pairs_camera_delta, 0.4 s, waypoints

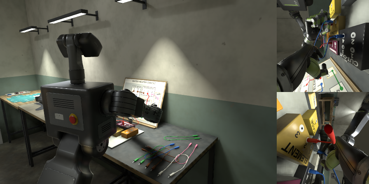R -242 215 1331, -56 50 66, -74 6 -67, 1, tips 17 34 107, 20 55 108, 7 45 63, -10 43 56, -22 42 51. L -150 146 1446, 80 56 22, -21 -8 97, 12, tips 18 -28 107, 18 -66 108, 7 -44 74, -10 -40 66, -21 -39 60. Base. Camera 564, -4 -98 -21

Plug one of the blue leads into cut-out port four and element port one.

R: position x=+2 y=+9 z=-4 grip=-1 thumb thumb_x=+1 thumb_y=+10 thumb_z=-4 index index_x=+1 index_y=-10 index_z=-6 ring ring_x=+1 ring_y=-1 ring_z=+0 little little_x=+0 little_y=+0 little_z=+0 | L: position x=+0 y=+0 z=+0 rotation rx=+0.3 ry=-0.3 rz=-0.4 grip=+1 thumb thumb_x=+0 thumb_y=+0 thumb_z=+0 index index_x=-1 index_y=-1 index_z=-1 middle middle_x=+0 middle_y=+0 middle_z=+0 ring ring_x=+0 ring_y=+0 ring_z=+0 little little_x=+0 little_y=+0 little_z=+0 | base forward=+0 left=+0 turn_left=+0.0
